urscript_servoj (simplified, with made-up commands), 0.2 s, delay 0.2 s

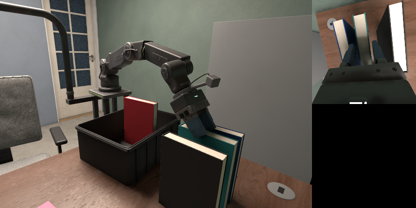R joints 9 68 33 12 41 -19, 724 -144 224, 63 3 -78, 5 -100 0, 42. Camera 945 -549 425, -68 68 -29, 70 71 3
servoj([0.1654, 1.1913, 0.5819, 0.2101, 0.7095, -0.3323])
rq_move(142)

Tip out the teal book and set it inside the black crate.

rq_move(199)
